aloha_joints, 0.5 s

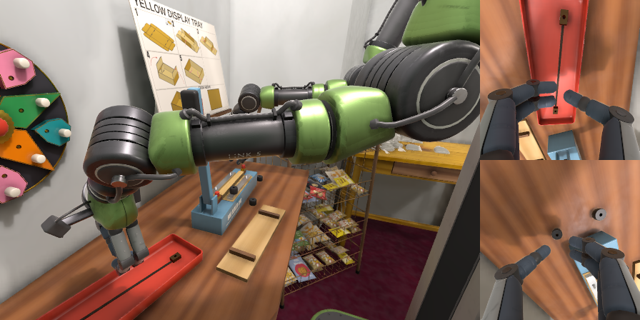R joints -10 13 73 -21 -56 -143, 590 -162 74, -6 3 -100, -94 35 6, 29, tips 0 -24 145, 12 22 147, -12 22 147. L joints 25 15 70 36 -57 121, 589 389 78, 7 -2 -100, 93 -35 7, 9, tips 0 14 129, 12 -13 131, -12 -13 131. Torso joints 826. Base. Camera 296 620 382, 31 -88 -35, -94 -34 2
[0.435, 0.257, 1.224, 0.637, -0.990, 2.120, 0.07, 0.000, 0.014, 0.129, 0.012, -0.013, 0.131, -0.012, -0.013, 0.131, -0.168, 0.227, 1.283, -0.364, -0.969, -2.493, 0.23, 0.000, -0.024, 0.145, 0.012, 0.022, 0.147, -0.012, 0.022, 0.147, 0.826, 0.000, 0.000, 0.000]

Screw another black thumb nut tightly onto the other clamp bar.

[0.435, 0.257, 1.225, 0.637, -0.990, 2.120, 0.07, 0.000, 0.014, 0.129, 0.012, -0.012, 0.130, -0.012, -0.012, 0.130, -0.124, 0.228, 1.197, -0.184, -0.799, -2.830, 0.23, 0.000, -0.024, 0.145, 0.012, 0.023, 0.147, -0.012, 0.023, 0.147, 0.826, 0.000, 0.000, 0.000]
